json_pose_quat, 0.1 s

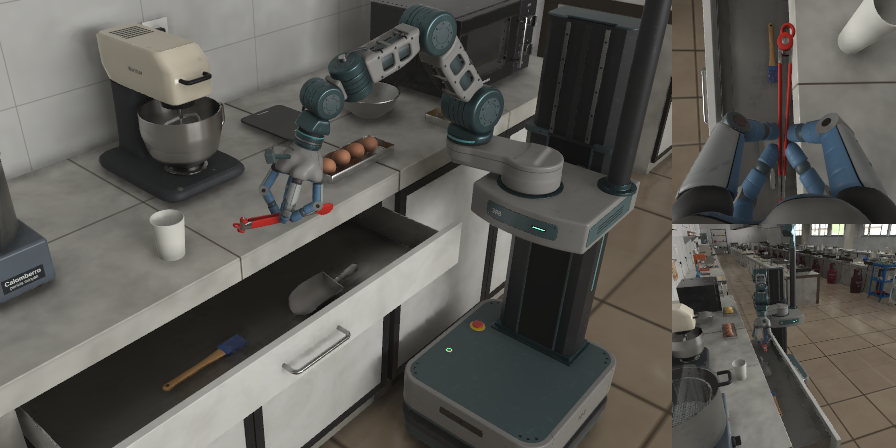R 606 -281 259, 34 -12 -93, -70 -70 -16, 15, tips 0 -19 153, 16 0 152, 0 15 148, -20 0 151. Camera 1491 689 1024, -63 -58 -52, -68 74 0
{"arm": {"position": [0.606, -0.281, 0.259], "rotation": [0.010, -0.903, 0.388, -0.182], "gripper": 0.015, "thumb": [0.000, -0.019, 0.153], "index": [0.016, 0.000, 0.152], "middle": [0.000, 0.015, 0.148], "ring": [-0.020, 0.000, 0.151]}}

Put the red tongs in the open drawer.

{"arm": {"position": [0.633, -0.247, 0.250], "rotation": [0.016, -0.882, 0.432, -0.190], "gripper": 0.001, "thumb": [0.000, -0.004, 0.144], "index": [-0.006, -0.004, 0.139], "middle": [0.002, -0.006, 0.130], "ring": [-0.005, -0.004, 0.142]}}
